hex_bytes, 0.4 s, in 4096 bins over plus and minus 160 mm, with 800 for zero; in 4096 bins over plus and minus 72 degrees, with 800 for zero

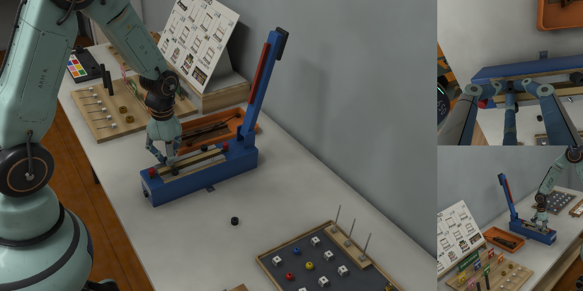R -146 763 904, 0 100 0, 99 0 -14, 13, tips 0 -15 146, 13 7 145, -12 7 146. Base. Camera 863, 0 62 78, 100 0 0

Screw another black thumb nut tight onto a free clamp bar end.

7F08008018007F8D5AFFB800800800800800800800800800800800800
